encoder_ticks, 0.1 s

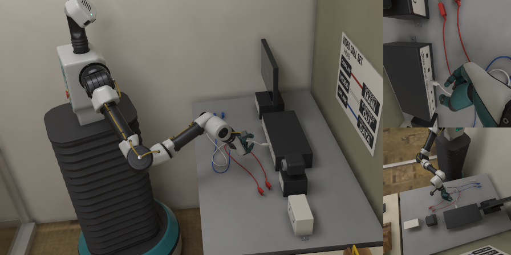R joints 9 49 103 54 -65 156, 549 -429 100, 87 43 -26, -13 -30 -94, 10, tips 15 29 124, 15 65 125, 7 43 74, -10 40 66, -22 38 60. Torso joints 319. Base. Camera -130 -1701 1192, 26 78 -57, 92 -38 -10
2154,2605,3214,2662,1307,3818,10,15,29,124,15,65,125,7,43,74,-10,40,66,-22,38,60,319,0,0,2048

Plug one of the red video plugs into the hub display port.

2146,2616,3242,2640,1287,3836,10,15,29,124,15,65,125,6,44,74,-10,40,66,-21,38,60,319,0,0,2048
